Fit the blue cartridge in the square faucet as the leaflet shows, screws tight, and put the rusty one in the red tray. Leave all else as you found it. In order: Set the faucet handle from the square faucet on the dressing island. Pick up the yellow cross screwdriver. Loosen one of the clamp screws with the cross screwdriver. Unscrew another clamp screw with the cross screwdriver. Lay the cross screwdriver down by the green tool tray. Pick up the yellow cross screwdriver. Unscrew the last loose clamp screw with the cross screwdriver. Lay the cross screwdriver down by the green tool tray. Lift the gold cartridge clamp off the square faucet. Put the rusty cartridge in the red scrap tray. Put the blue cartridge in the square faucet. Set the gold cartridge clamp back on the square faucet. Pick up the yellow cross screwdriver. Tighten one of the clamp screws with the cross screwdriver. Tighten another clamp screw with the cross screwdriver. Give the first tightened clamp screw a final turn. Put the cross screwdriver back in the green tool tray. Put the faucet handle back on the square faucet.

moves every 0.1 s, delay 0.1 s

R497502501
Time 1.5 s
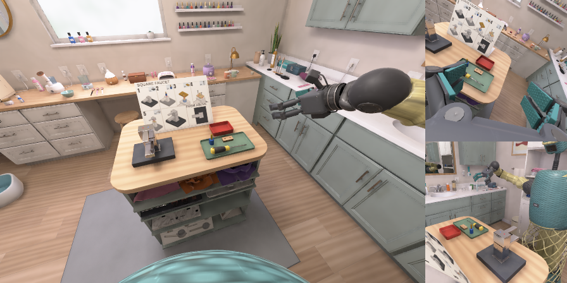C541 R560563374462551577585487550112e674554264

B499500507
B494500523
R494499501 B489500540
R494499501 B486499550
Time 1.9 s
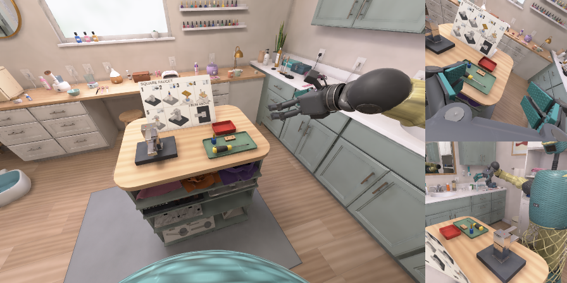C541 R558563373462551577585487550112e672553264

R495500502 B486499551
B489499538
B494500520
R500500501
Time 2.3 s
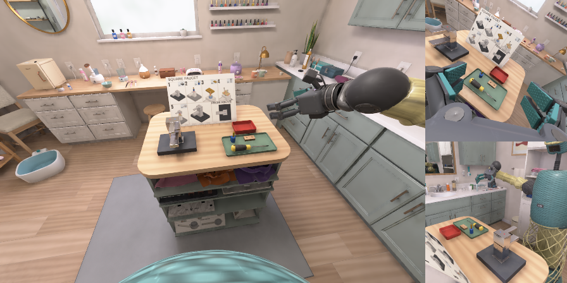C541 R557563373462551577586487550112e671551264

R499500500
hold
hold
hold
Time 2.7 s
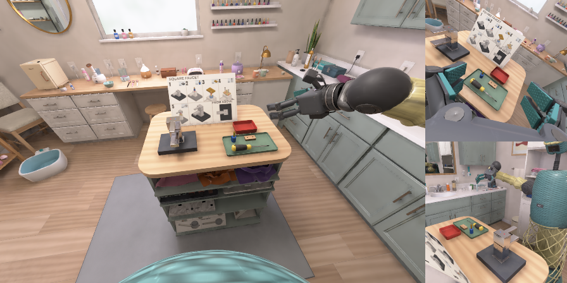C541 R557562372462551577585487550112e670551263

hold
hold
hold
R497502501
R497502501
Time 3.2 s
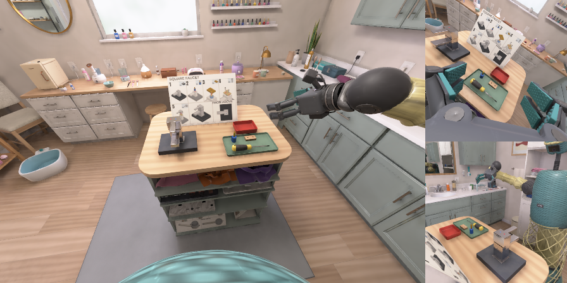C541 R557562372462551577585487550112e671551263

hold
hold
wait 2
R497501504
R496501504
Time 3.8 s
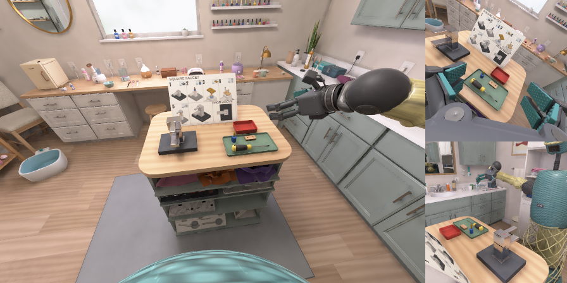C541 R557563372462551577585487550112e671551264

hold
R498501502500500500500
hold
hold
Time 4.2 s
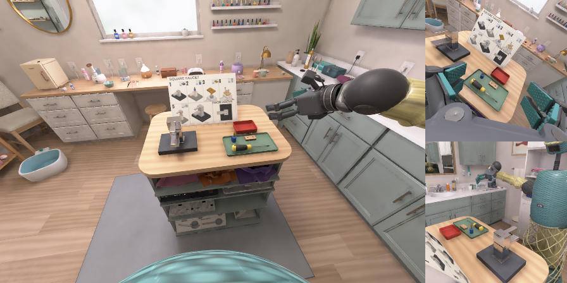C541 R556563372462551577585487550112e671551264

hold
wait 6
R497500502
R495500502498500502500
R494500502497500504500
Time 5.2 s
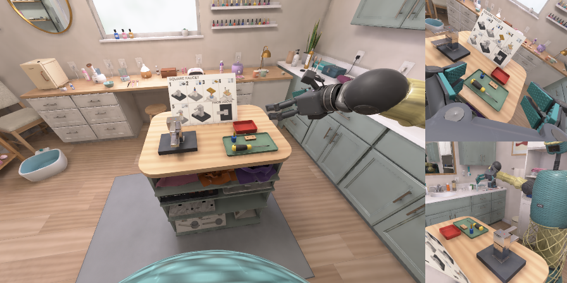C541 R556563372461551577585489551112e670550264

R492500502496501505500
R491500502495501506500
R489499502494501507500
R488499501493502508500
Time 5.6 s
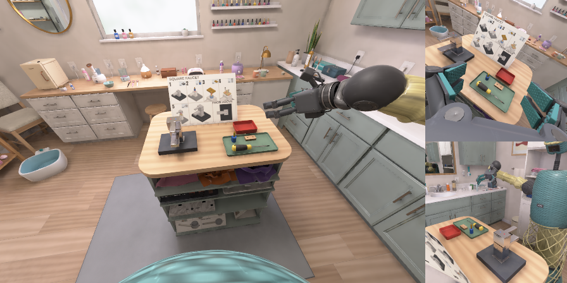C541 R553562372457553573586500550112e670548265

R486498501492502510500
R484497501491502512500
R483496501489502513500
R482495501488503513500
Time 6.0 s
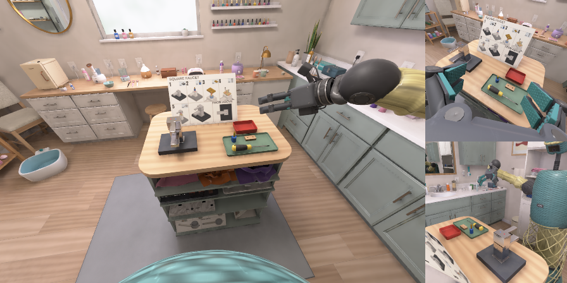C541 R547561371450555567586522546112e668543268

R480493501487503515500
R478492501485504516500
R477491501484505517500
R475489502483505518500e505511494
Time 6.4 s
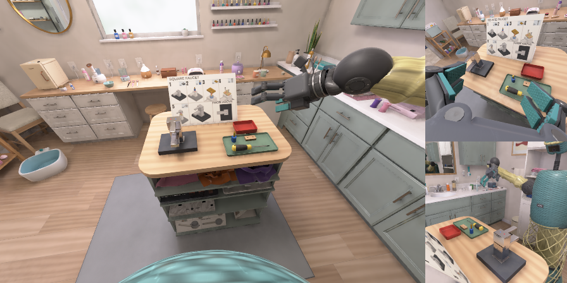C541 R538557371441555558580551533112e664535271

R474487502482506519500e505510494
R474485502481507519500e505510496
R473483503479507520500e505510498
R472482505478508521500e505510499
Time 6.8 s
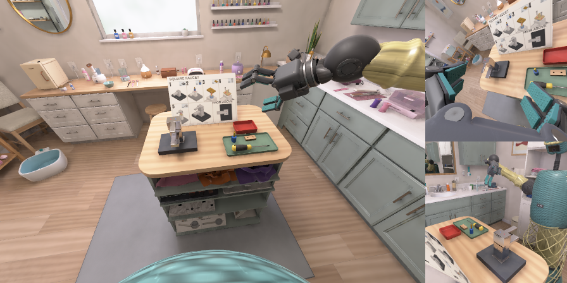C541 R529552371432553550566575511112e660528274

R471480506476509522500e504509500
R471478508475509522500e504508501
R470476509474510523500e503508502
R469475511474511523500e503508503
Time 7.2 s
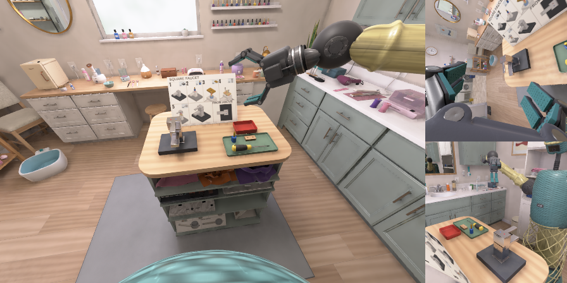C541 R516541374420544541532589467112e651515280

R469474513473511523500e502507504
R470473515471511523500e502507505
R470473517470512524500e502506505
R470474520470513524500e501505506
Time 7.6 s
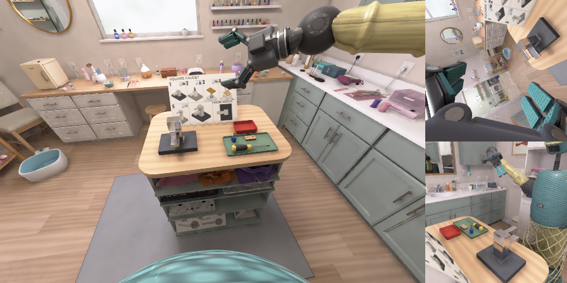C541 R503528379414533539494570429112e642504287

R471475522469513524500e501505507
R471476524468513524500e500504508
R472477526468513524500e499503507
R473478527468514524500
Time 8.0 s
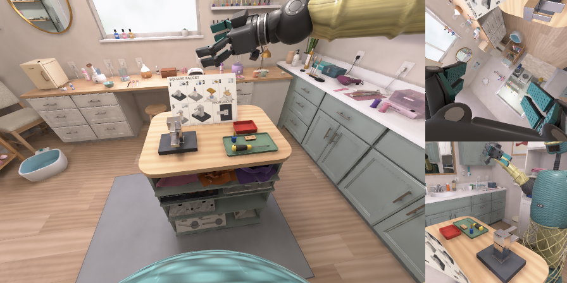C541 R493519387412523543464529411112e634498292

R473481529467515524500
R474484530467515525500
R475487530468515524500
R477490530468515524500
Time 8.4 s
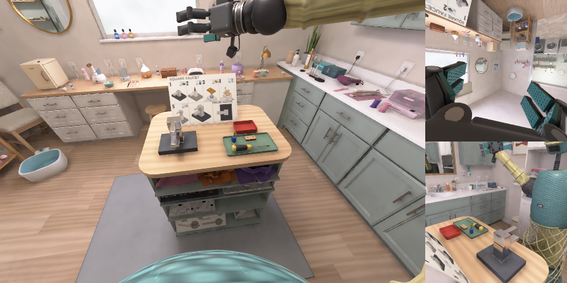C541 R481509401417514554445462425112e617488300

R477494530468515524500
R478498530469516524500
R479501530469517524500
R480505528469517523500
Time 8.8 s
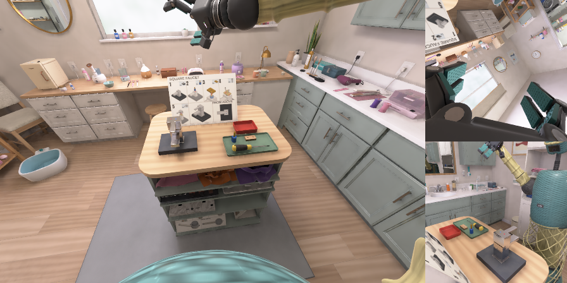C541 R472507413426514565456416468112e603483307

R481508527469518523500e494501506
R483512525470520523500e497503507
R485516524471521523500e496502506
R486519522472521522500e495501505
